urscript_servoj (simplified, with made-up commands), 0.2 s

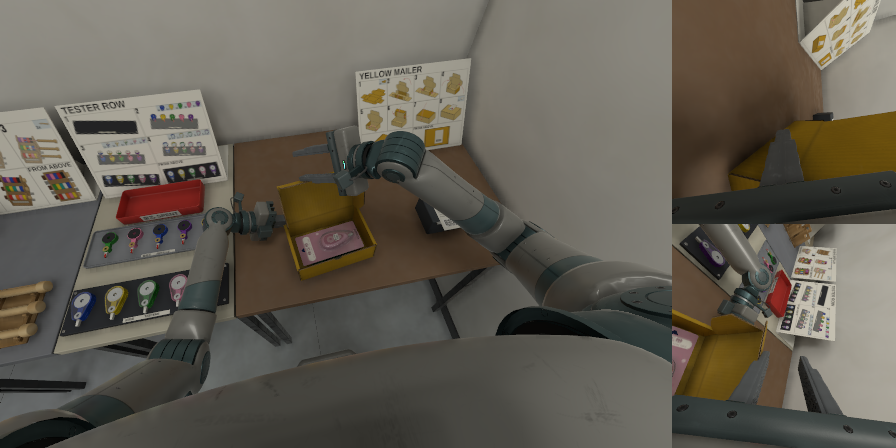R joints 31 32 -40 131 37 -67 -50, 581 -33 294, 58 62 -52, 61 9 79, 47. L joints 17 6 -14 78 72 -73 12, 591 -19 45, 14 -90 -42, 7 -42 91, 0. Torso joints 903. Base. Head -12 58. Camera 119 -15 764, 52 -11 -85, -21 -98 0
right: servoj([0.5438, 0.5553, -0.7020, 2.2812, 0.6488, -1.1773, -0.8807])
right: rq_move(160)
left: servoj([0.2915, 0.1077, -0.2401, 1.3693, 1.2586, -1.2705, 0.2159])
left: rq_move(255)
set_torso([0.903])
set_base([0.000, 0.000, 0.0000])
set_head([-0.2098, 1.0125])

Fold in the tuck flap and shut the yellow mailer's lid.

right: servoj([0.6009, 0.5458, -0.7155, 2.2316, 0.8077, -1.3091, -0.8090])
left: servoj([0.2866, 0.1088, -0.2396, 1.3798, 1.2575, -1.2697, 0.2201])
set_base([0.000, 0.000, 0.0002])
